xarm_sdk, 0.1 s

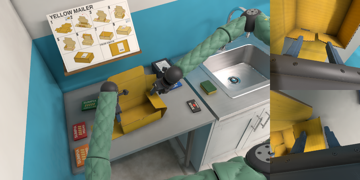R 736 187 98, 45 26 -86, -13 -93 -35, 48. L 742 453 86, 2 0 -100, -99 15 -2, 61. Base. Camera 70 628 956, 64 -29 -71, -52 -84 -12
right.set_servo_cartesian([735.9, 187.0, 98.2, -157.5, -22.2, -17.2])
right.set_gripper_position(371)
left.set_servo_cartesian([741.8, 453.5, 85.6, -179.1, 0.1, -98.7])
left.set_gripper_position(470)
base.move(0.0, 0.0, 0.0)

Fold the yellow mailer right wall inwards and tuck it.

right.set_servo_cartesian([740.8, 219.4, 91.7, -160.1, -22.7, -16.3])
right.set_gripper_position(319)
left.set_servo_cartesian([740.8, 453.9, 73.5, -179.7, 0.0, -98.8])
left.set_gripper_position(494)
base.move(-0.1, 0.0, 0.0)
